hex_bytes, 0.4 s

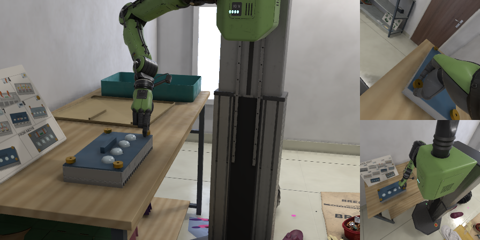R -107 393 1189, 0 100 -1, -6 -1 -100, 11, tips 15 29 124, 15 66 126, 7 44 70, -10 42 62. Base. Camera 461, 0 28 96, 100 -2 0

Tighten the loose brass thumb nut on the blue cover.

800800800800800800D1C79D7D680185782C800800800800800800800800800800
